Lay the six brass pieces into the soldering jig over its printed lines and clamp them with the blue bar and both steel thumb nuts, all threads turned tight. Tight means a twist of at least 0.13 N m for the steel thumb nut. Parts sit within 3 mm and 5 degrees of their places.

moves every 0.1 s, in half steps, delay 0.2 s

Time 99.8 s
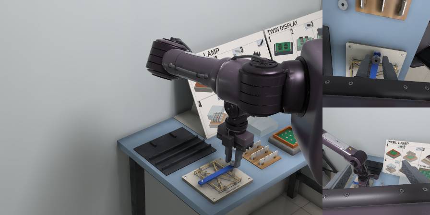C531 R606636566419537546550502587110e723649518 L558743563500600501581500442026e504635529

L500500500500392500500
L498500499500392500500
L500498497500392500500e499516494
L501498498500392500500
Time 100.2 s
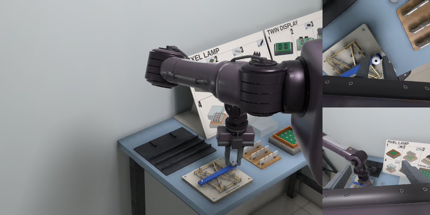C531 R606636566419537546550502587110e723649518 L558743563500600500595500531026e503641526

L501498498500394500500
L500500497502394501500
L500498497502392501500
L501498498500392500500e501514496
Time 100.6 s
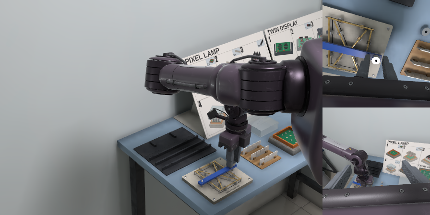C531 R606636566419537546550501587110e723649518 L558743563500600500551500586026e503644524

L500500497500392500500
L500500500500392500500
L500500497500392500500
L500498497500394500500e501512496
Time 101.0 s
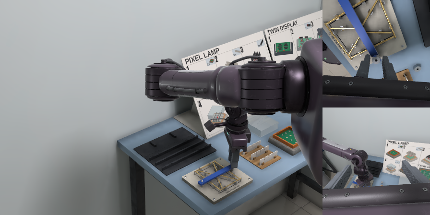C531 R606636566419537546550502587110e723649518 L558743563500600500470500595026e503648522

L501498498502394501500
L501498498502392501500e503500503
L500498497501392498500
L498498499501392498500e501506498
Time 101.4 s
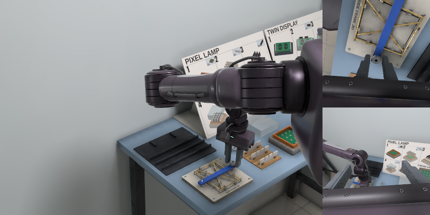C531 R606636566419537546550502587110e723649518 L558743563500600500405499532026e503650522

L500500497500392500500
L501498498500400500500
L500498497500440500500
L500500497500480500500
